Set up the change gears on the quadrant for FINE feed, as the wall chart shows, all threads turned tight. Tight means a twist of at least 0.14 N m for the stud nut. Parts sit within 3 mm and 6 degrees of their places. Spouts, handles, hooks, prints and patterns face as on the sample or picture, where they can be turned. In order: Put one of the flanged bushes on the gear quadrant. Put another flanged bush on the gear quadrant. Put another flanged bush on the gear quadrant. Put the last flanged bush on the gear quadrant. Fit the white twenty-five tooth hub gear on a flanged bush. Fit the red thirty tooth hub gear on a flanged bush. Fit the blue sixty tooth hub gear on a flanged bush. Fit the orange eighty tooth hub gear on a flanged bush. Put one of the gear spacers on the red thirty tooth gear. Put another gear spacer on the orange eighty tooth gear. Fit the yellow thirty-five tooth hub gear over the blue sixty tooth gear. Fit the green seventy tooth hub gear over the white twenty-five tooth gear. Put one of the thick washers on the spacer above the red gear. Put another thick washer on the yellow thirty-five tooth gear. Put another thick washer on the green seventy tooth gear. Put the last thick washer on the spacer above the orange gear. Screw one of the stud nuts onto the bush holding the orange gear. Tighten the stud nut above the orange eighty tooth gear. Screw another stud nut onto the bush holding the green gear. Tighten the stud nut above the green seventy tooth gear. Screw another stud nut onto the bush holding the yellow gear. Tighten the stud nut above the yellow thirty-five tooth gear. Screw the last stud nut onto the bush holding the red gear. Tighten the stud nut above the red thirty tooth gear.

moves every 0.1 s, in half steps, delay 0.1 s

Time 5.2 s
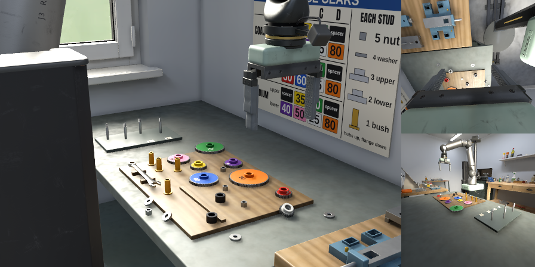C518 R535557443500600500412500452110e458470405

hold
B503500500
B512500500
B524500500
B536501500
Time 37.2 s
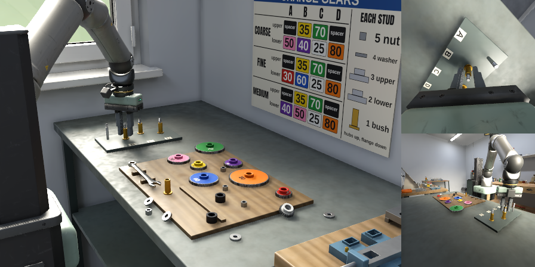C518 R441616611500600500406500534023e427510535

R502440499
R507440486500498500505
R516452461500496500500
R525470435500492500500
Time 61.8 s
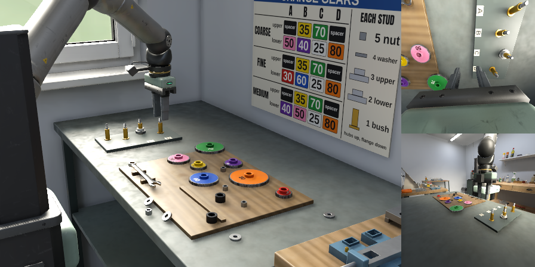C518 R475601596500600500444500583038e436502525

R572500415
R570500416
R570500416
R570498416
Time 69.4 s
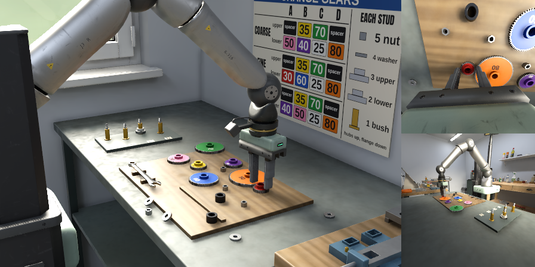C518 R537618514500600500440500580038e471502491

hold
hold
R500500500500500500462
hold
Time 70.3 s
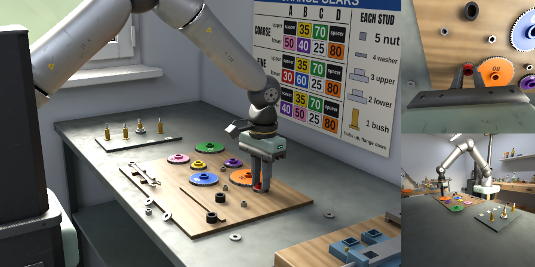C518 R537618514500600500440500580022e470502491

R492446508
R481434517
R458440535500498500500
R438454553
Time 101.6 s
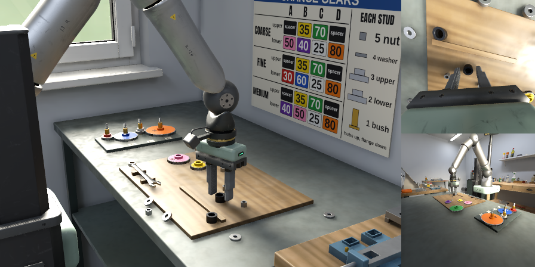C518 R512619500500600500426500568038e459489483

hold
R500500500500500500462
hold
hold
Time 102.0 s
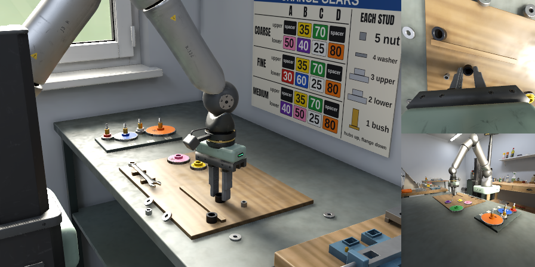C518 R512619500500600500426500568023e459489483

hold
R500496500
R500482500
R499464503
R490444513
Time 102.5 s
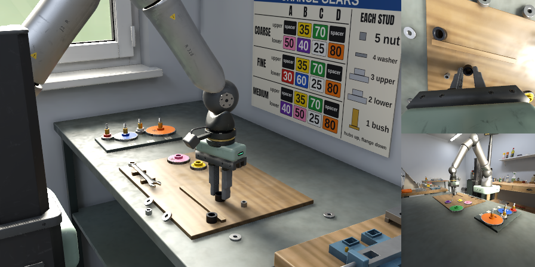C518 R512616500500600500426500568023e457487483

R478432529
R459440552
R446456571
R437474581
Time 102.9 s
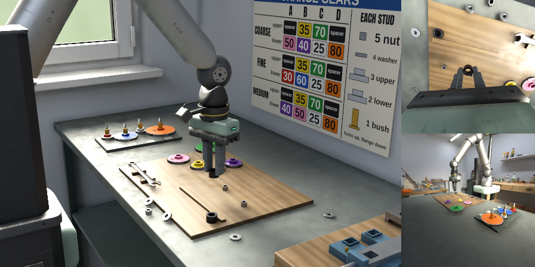C518 R505603509500600500426500568023e445480484

R434486585e468490518
R434496585
R434500585
R435500587
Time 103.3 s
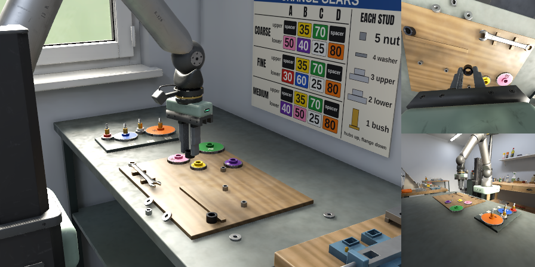C518 R491600528500600500426500568023e438479489

R435500587
R434500585
R432500586
R434500585
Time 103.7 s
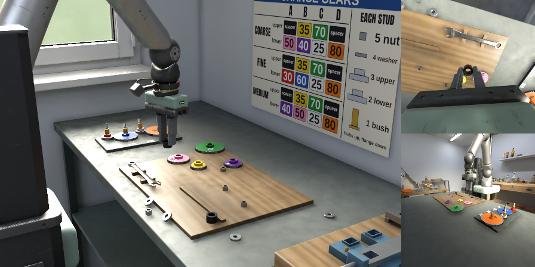C518 R476600547500600500426500568023e433480497

R435500587
R435500587
R432500586
R432500586
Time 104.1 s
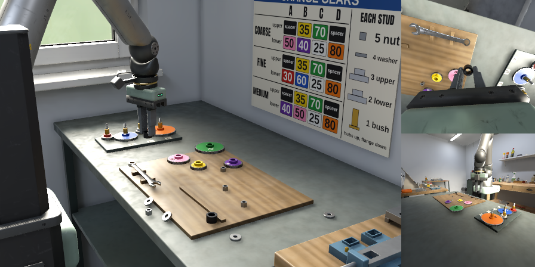C518 R461600566500600500426500568023e428484507

R434500585
R435500587e484526544
R435502587
R434502585
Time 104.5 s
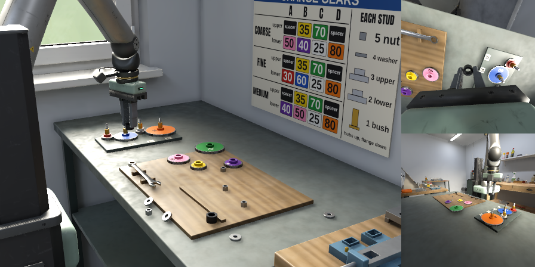C518 R446600586500600500426500568023e423490517

R434502585
R439504581
R446508571
R459510552
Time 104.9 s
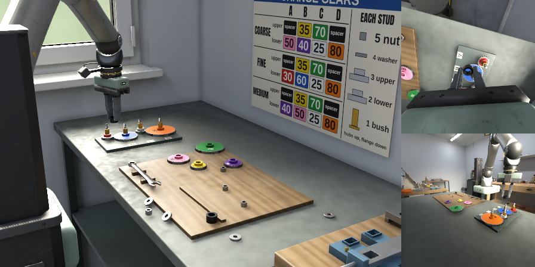C518 R432601604500600500426500568023e418498528

R475510533
R490506513
R497502503
hold
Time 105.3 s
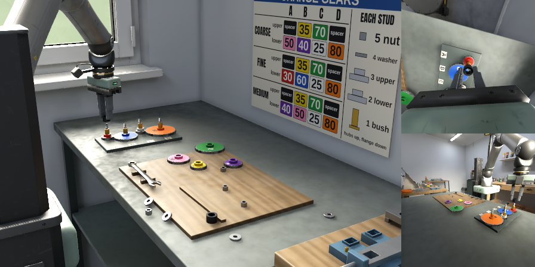C518 R427603610500600500426500568023e416501531

hold
R500502500
R500504500
R500508500
R500510500
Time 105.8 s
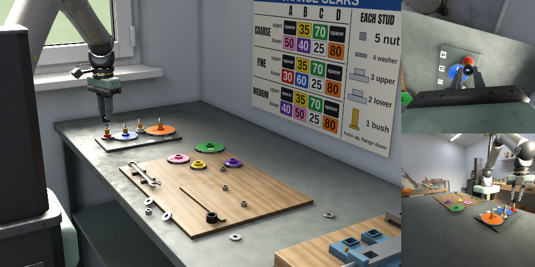C518 R427604610500600500426500568023e416502531

R500512500
R500510500
R500510500
R500510500
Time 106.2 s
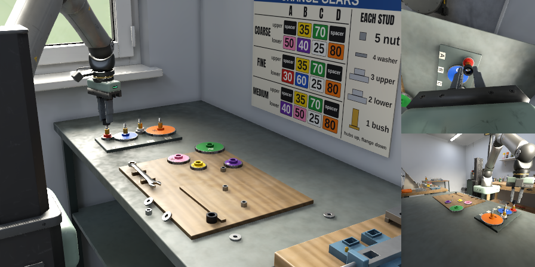C518 R427606610500600500426500568023e416503532

R500512500
R500512500
R500512500
R500510500
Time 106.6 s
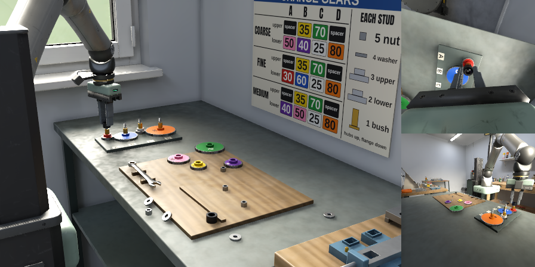C518 R427609610500600500426500568023e416504533

R500510500
R500510500
R500512500
R500512500
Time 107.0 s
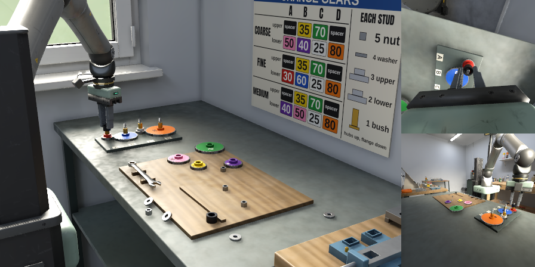C518 R427611610500600500426500568023e416505534

R500510500
R500510500
hold
hold
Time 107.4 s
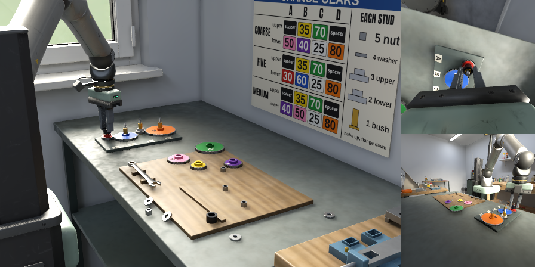C518 R427614610500600500426500568023e417506535

hold
R500500500500500500510
hold
hold
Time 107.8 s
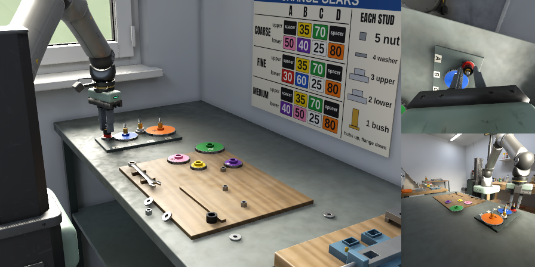C518 R427614610500600500426500568033e417506535

hold
R500492500
R500474500
R503460497
R505452491
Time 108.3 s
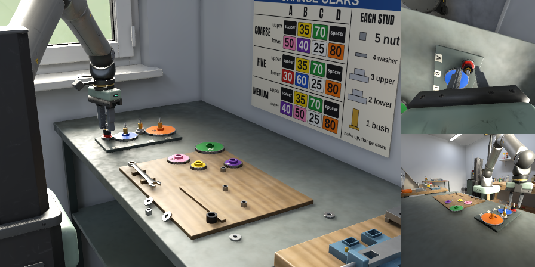C518 R427610610500600500426500568033e416503533

R516456471500500500505
R533466445
R548480423
R554492412e526454443
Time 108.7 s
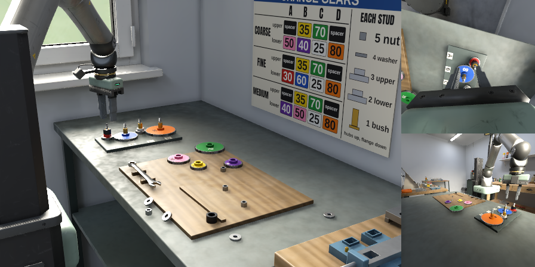C518 R432601601500600500426500568038e418494524

R554498407e528458443
R556500407
R556500407
R556500407
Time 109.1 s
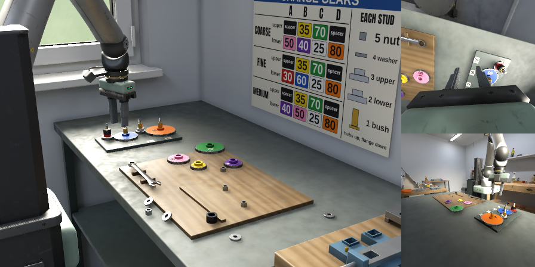C518 R445601581500600501426500568038e424485511

R556498407
R556498407
R554500407
R554500407
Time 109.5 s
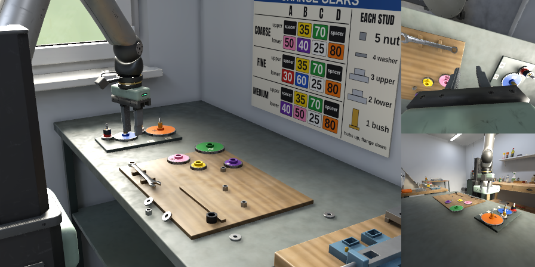C518 R457601560500600501426500568038e427480500

R556500407
R556500407
R557500408
R557500408
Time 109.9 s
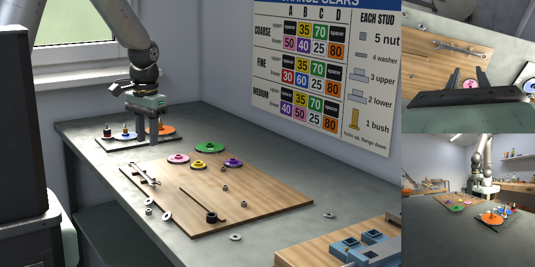C518 R469601539500600501426500568038e430476490

R556500407
R554500407
R556500407
R556500407e522498465
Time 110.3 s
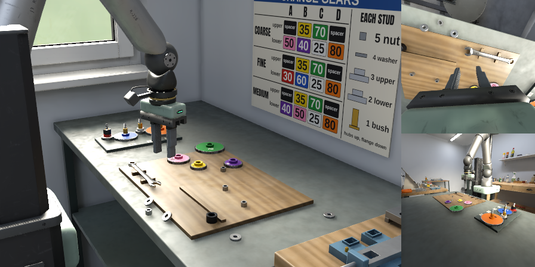C518 R482601518500600500426500568038e433475482

R557502408
R556504407
R554508407
R555512409
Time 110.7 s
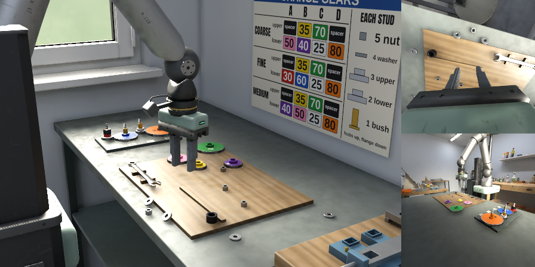C518 R494601497500600500426500567038e439475475

R551522415
R546536424
R535540444
R518538471
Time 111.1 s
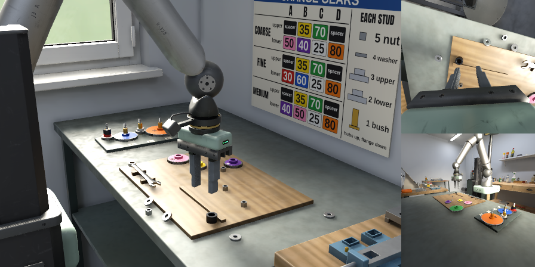C518 R505608479500600500426500568038e449480472

R506526489
hold
hold
hold
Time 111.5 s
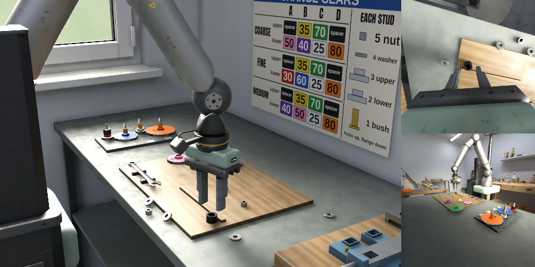C518 R506612477500600500426500568038e452481472

hold
R500514500
R500526500
R500528500
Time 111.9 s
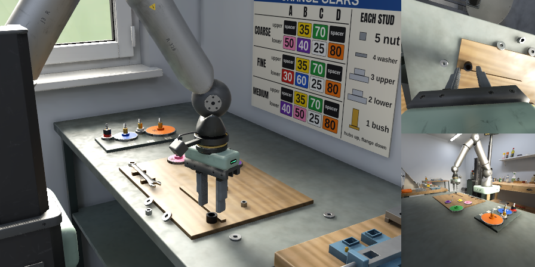C518 R507615477500600500426500568038e454483472

R500522500
R500516500
R500510500
R500504500
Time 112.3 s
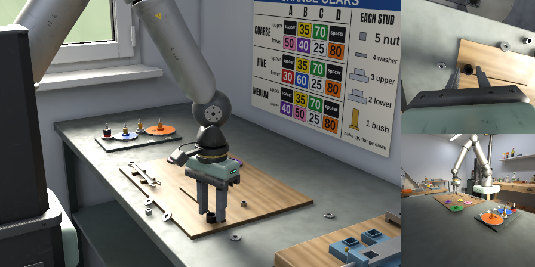C518 R507619477500600500426500568038e457484473

hold
R500500500500500500462
hold
hold
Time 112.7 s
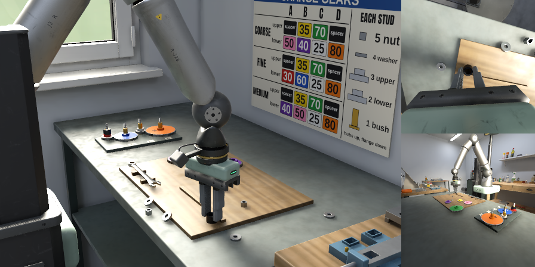C518 R507619477500600500426500568022e457484473

hold
R500498500
R500482500
R500464504
R495442519
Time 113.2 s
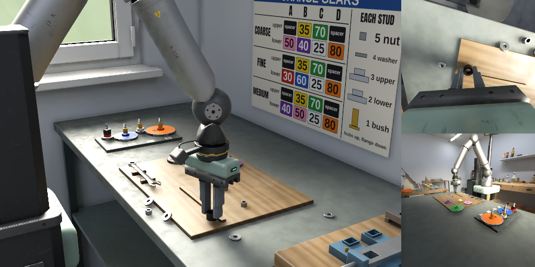C518 R506615477500600500426500568021e454483473

R489430540
R481438567
R478456590
R474476602e475494524
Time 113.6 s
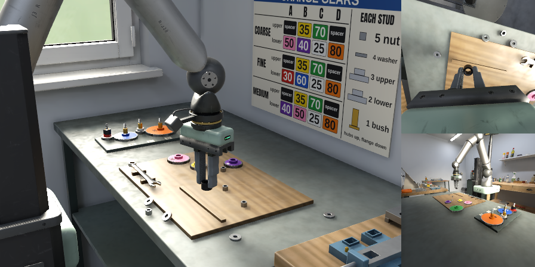C518 R503602491500600500426500568021e443477476

R473490605
R473496605
R472500608
R471500606
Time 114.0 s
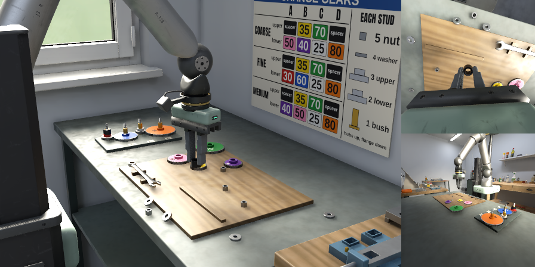C518 R497600515500600500426500568021e440478484

R472500608
R472500608
R472500608
R473500605
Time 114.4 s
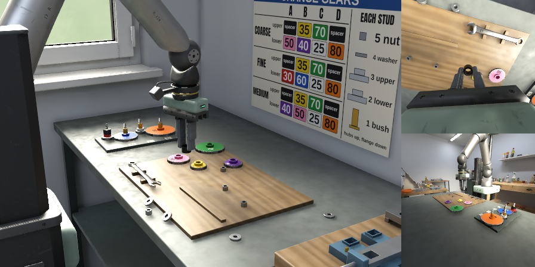C518 R490600538500600500426500568021e439481495

R473500605
R473500605
R472500608
R472500608
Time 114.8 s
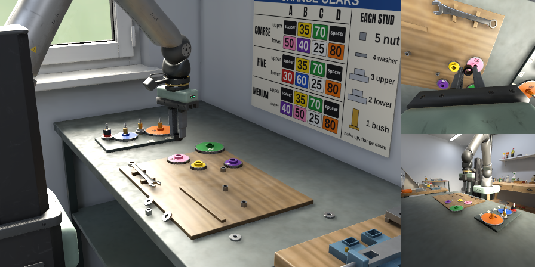C518 R484600562500600500426500568021e438487507

R473500605e500536552
R473500605e500540552
R473502605e498544555
R472502608
